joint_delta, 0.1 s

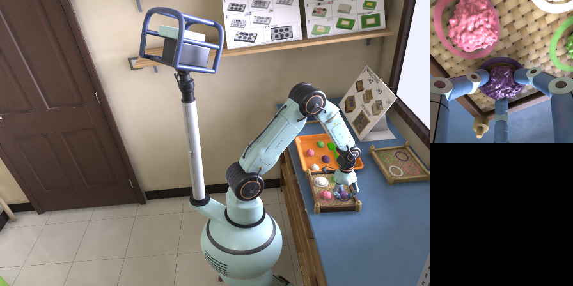R joints 30 35 113 7 27 -15, 384 -230 42, 0 -1 -100, 94 -34 1, 36, tips 0 -26 146, 23 13 146, -23 13 146. Torso joints 296. Base. Camera -710 -619 1181, 55 60 -58, 66 -74 -14

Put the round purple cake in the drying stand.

R500501500501499499485t500500499i499500500m501500500 B500500500
